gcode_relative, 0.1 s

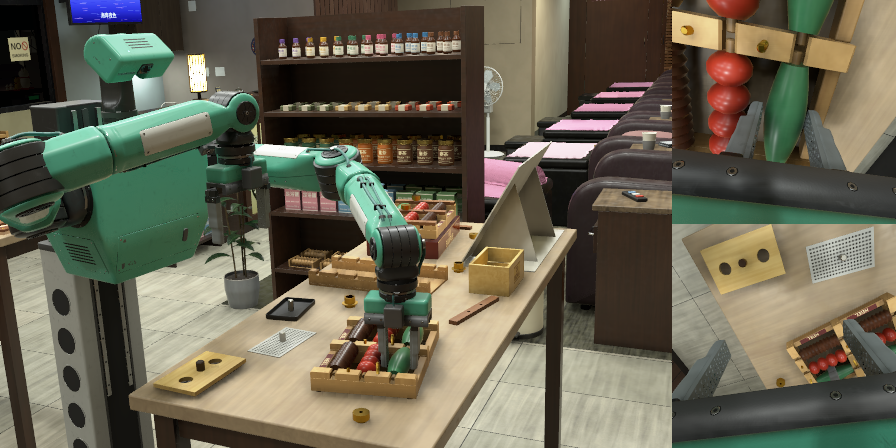R 489 -111 271, 0 0 -100, 0 100 0, 110. L 752 -15 38, 0 0 -100, 94 34 0, 41. Base. Camera 1425 -1107 608, -57 78 -24, 81 58 -5

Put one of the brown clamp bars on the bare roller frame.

T2 G91 G1 X0.5 Y0.2 Z8.4 A0.0 B0.0 C0.0 S51.1
